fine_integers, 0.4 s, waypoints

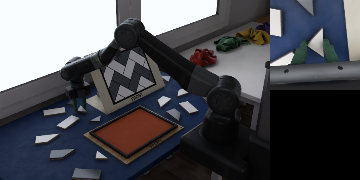R 703 233 23, 0 0 -100, -21 -98 0, 34. Base. Camera -539 1053 903, 63 -61 -47, -70 -72 -1
70284,23313,2281,31197,-3382,31,3408,0,0,0

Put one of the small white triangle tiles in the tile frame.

64611,24662,6281,30751,-6192,-42,2859,-7,-1,-3
